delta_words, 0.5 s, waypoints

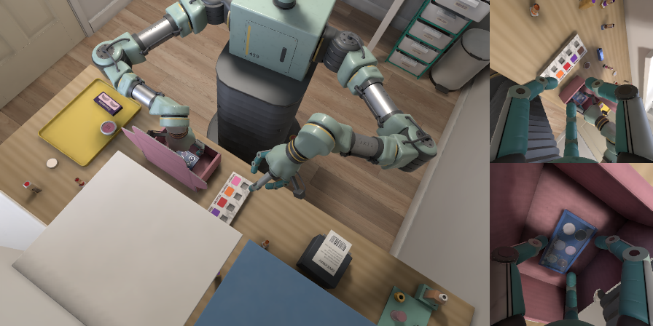R -141 1006 451, 0 100 0, 54 0 84, 82, tips 0 -49 147, 42 25 146, -43 24 147. L 96 803 280, -47 87 -16, -55 -43 -71, 50, tips 0 33 147, 28 -17 147, -28 -16 147. Base. Camera 1035, 7 92 38, 100 -7 0

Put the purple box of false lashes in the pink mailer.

R left 15 up 72 away 10 tipaway 0 close 9t500503500i497498501m503498500 L right 0 tipaway 0 close 1t500500500i501500500m499500500 B500499500
